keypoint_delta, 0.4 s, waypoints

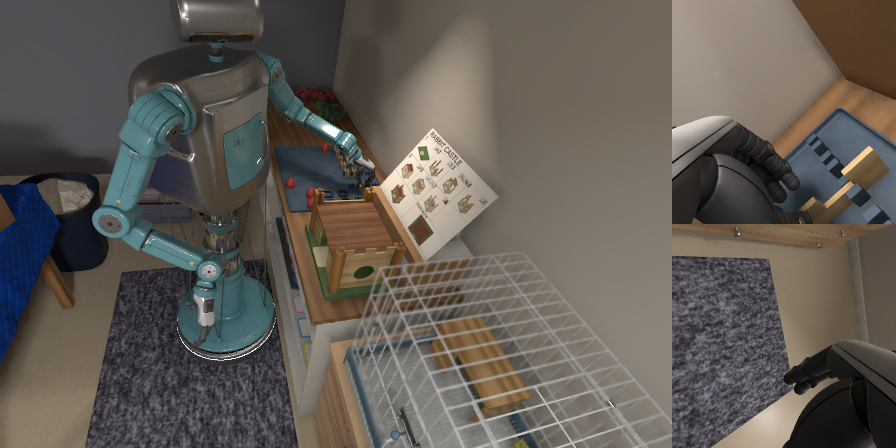R -299 1042 641, -56 83 4, 46 35 -81, 96, tips 15 -12 123, 21 106 124, 4 106 125. L 267 895 1357, 6 100 1, -97 6 -23, 20, tips 16 -29 124, 22 -65 126, 4 -64 125. Base. Camera 1774, 10 65 75, 99 -15 0

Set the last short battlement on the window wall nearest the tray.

R500500500t500500500m500500500 L505505508498500499506499501t500500500 B500500500
